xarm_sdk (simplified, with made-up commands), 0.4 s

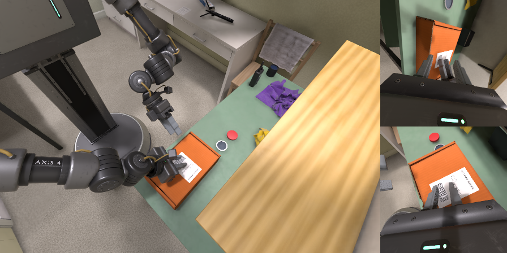R 618 96 98, 20 69 -70, 97 -25 3, 26. L 532 148 152, 77 0 -64, 64 1 77, 50. Base. Camera 767 -67 720, -31 41 -86, 73 68 6
right.set_servo_cartesian([617.5, 95.7, 97.9, 177.2, -45.6, 77.5])
right.set_gripper_position(201)
left.set_servo_cartesian([532.2, 148.1, 151.7, 130.0, 0.2, 90.5])
left.set_gripper_position(388)
base.move(0.0, 0.0, 0.0)

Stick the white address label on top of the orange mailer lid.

right.set_servo_cartesian([615.4, 95.9, 92.3, 177.3, -45.6, 77.5])
left.set_servo_cartesian([532.5, 147.9, 152.0, 129.9, 0.2, 90.6])
base.move(0.1, 0.0, 0.0)
